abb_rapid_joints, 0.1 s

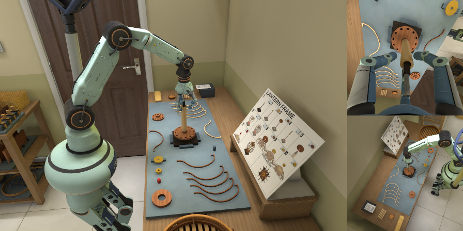R joints -23 25 94 -2 56 -141, 469 201 242, -2 0 -100, -97 25 2, 43, tips 0 -29 146, 26 15 146, -25 15 146. Torso joints 307. Base. Camera 377 -892 851, 2 86 -52, 100 -6 -5
MoveAbsJ [-23.1,25.3,94.5,-2.3,56.2,-141.2], vmax, fine, tool0;
g_MoveTo 42.7;
Set_thumb [0.0,-29.1,146.4];
Set_index [25.7,14.9,146.4];
Set_middle [-25.1,15.1,146.5];
Set_torso [307.1];
Set_base [0.0,0.0,0.0];

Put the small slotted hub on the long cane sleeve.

MoveAbsJ [-23.1,24.6,94.0,-2.2,57.4,-141.3], vmax, fine, tool0;
g_MoveTo 42.4;
Set_thumb [0.0,-29.7,146.4];
Set_index [26.1,15.2,146.5];
Set_middle [-25.0,14.9,146.5];
Set_base [-0.2,-0.1,0.0];
